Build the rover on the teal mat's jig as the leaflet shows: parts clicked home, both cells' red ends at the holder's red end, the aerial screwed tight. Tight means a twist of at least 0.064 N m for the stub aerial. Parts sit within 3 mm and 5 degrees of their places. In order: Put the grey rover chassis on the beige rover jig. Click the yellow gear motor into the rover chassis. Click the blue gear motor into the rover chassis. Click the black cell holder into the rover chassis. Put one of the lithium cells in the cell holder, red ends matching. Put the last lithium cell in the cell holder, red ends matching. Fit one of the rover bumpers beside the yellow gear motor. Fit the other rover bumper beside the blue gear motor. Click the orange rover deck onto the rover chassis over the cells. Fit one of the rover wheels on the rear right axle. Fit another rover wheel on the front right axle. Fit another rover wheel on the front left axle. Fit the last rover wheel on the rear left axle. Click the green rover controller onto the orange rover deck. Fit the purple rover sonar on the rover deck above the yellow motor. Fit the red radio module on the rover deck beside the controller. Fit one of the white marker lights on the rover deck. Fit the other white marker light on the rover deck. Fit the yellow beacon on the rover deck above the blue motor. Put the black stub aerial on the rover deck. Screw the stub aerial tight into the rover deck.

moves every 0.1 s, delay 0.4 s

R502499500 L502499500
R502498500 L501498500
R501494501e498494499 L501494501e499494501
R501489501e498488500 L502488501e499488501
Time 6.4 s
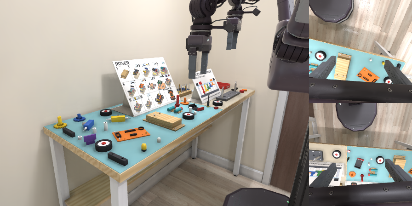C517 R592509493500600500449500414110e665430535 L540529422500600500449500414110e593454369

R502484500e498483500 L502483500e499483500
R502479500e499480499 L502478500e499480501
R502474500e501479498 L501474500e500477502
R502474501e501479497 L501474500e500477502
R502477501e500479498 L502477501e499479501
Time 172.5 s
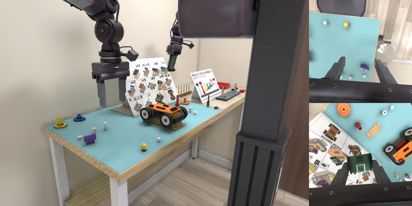C517 R524538533479595478527484405051e608451525 L469549405500600500436500423067e443463339

R501505478501454501500
R501505480500454501500
R500505481500454502500e467492500
R499505482500454502500e468491499
R500504483500454502500e468492497
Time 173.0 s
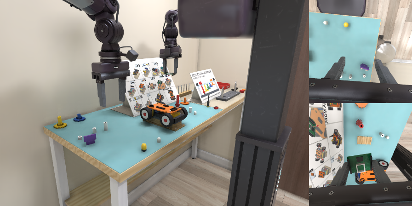C517 R524542520501596471591487461051e593448529 L469549405500600500436500423067e443463339

R500504483500454501500
R500505484499454501500
R499505484499454501500
R499504484499455501500
R498504484499455501500e473492491
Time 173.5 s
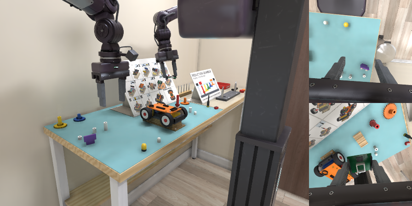C517 R523545510521596482589490545051e576444529 L469549405500600500436500423067e443463339

R498505484498454501500e474491490
R497504484498454500500
R497504484499454500500
R497505484499454500500
R496505484498454500500
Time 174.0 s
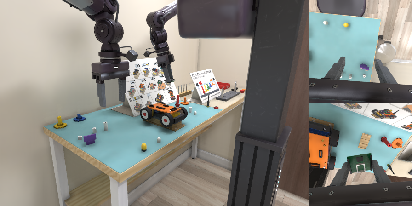C517 R522548502527596502521492597051e561441525 L469549405500600500436500423067e443464339

R496505483498455499500
R496505482499455499500e480494487
R495505481499454499500
R495505480499454499500e487503492
R495506478499454499500e491510496
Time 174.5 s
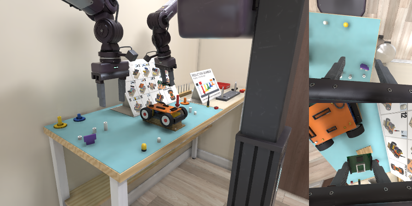C517 R519551493517596520438495578051e549438520 L469549405500600500436500423067e443463339

R495507477500454499500e489508494
R495508476500454499500e487503491
R494509474500454499500
R495513473500456499500
R496517475500460499500
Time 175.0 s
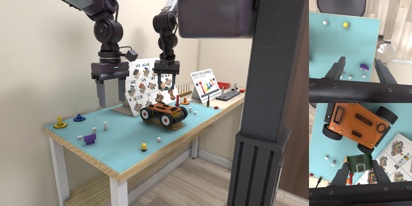C517 R516554482498597526400498502051e541438515 L469549404500600500436500423067e443464339

R498518485500472500500
R499516494500485500500
R501509498500494500500
hold
hold
